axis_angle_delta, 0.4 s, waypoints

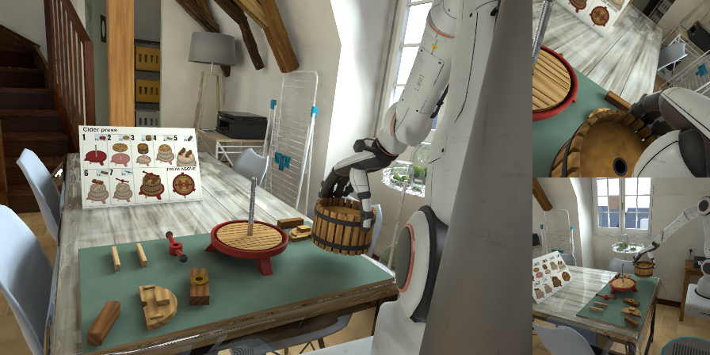R 559 -229 155, 0 0 -100, 100 4 0, 136, tips 22 -15 174, 31 159 169, 5 158 173, -19 153 170, -39 148 145. Base. Camera -160 338 463, 88 -40 -25, -39 -92 9

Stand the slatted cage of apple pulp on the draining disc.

position: 0.8 1.7 8.7; rotation: 0.03 0.00 -1.00 4.0; thumb: -0.3 2.6 0.4; index: -0.1 -1.2 0.4; middle: 0.1 -1.3 0.2; ring: 0.2 -0.4 0.1; little: -0.1 0.5 -0.3
base: 0.0 0.0 0.0
